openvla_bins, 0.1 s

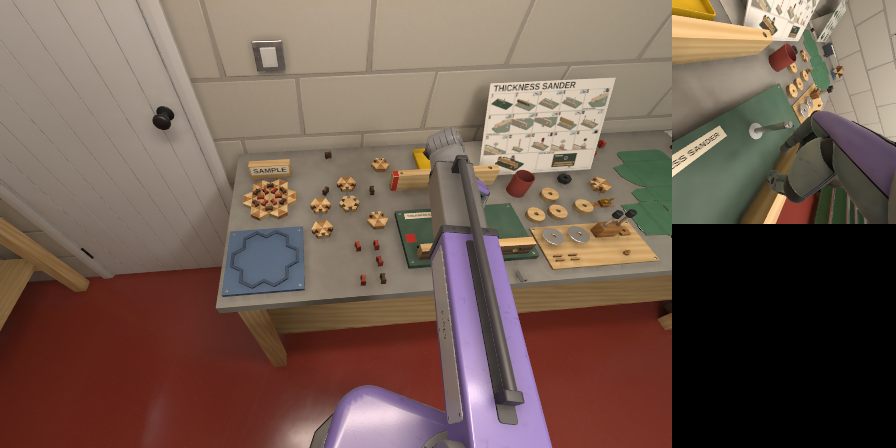R 354 -35 868, -2 85 52, 97 -11 22, 13, tips 15 25 122, 15 70 123, 6 37 87, -9 31 78, -18 32 70. Base. Camera 781, 0 -60 -80

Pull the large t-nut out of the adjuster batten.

146 133 127 126 132 136 35 128 128 128 128 128 128 128 128 128 128 128 128 128 128 128 128 128 128
